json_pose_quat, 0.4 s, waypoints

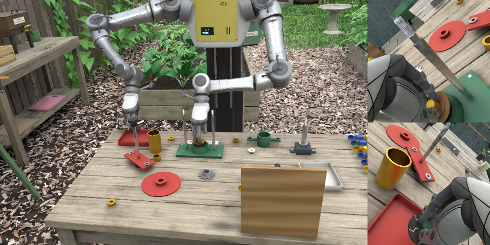R 537 -325 80, -1 -4 -100, 100 10 -1, 9, tips 17 38 134, 26 63 135, 7 63 135, -11 47 60. L 598 -2 72, 0 4 -100, -100 -9 0, 9, tips 16 -36 134, 26 -61 135, 7 -61 135, -11 -47 60. Base. Camera 1781 307 754, -86 -27 -44, -26 96 -7
{"right": {"position": [0.537, -0.325, 0.080], "rotation": [0.009, 0.672, 0.741, -0.017], "gripper": 0.009, "thumb": [0.017, 0.038, 0.134], "index": [0.026, 0.063, 0.135], "middle": [0.007, 0.063, 0.135], "ring": [-0.011, 0.047, 0.060]}, "left": {"position": [0.598, -0.002, 0.072], "rotation": [0.012, -0.738, 0.675, 0.014], "gripper": 0.009, "thumb": [0.016, -0.036, 0.134], "index": [0.026, -0.061, 0.135], "middle": [0.007, -0.061, 0.135], "ring": [-0.011, -0.047, 0.060]}, "base": [0.000, 0.000, 0.000]}

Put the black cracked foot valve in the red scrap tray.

{"right": {"gripper": 0.000, "thumb": [0.016, 0.056, 0.128], "index": [0.023, 0.053, 0.132], "middle": [0.006, 0.054, 0.131]}, "left": {"position": [0.597, -0.002, 0.071], "rotation": [0.011, -0.737, 0.675, 0.012], "gripper": 0.000, "thumb": [0.011, -0.055, 0.127], "index": [0.023, -0.051, 0.131], "middle": [0.006, -0.052, 0.131]}}
